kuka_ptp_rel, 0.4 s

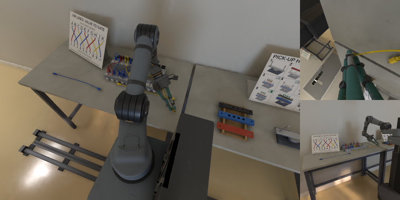R joints 70 13 61 102 -58 74 -124, -15 -382 56, -61 45 -65, 52 -39 -76, 18. Torso joints 833. Base. Camera -37 101 796, 19 -54 -82, -95 -32 0

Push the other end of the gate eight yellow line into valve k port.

PTP_REL {A1 -3.93, A2 -0.25, A3 -8.84, A4 -0.17, A5 6.42, A6 4.15, A7 4.44}
GRIP(0.4)
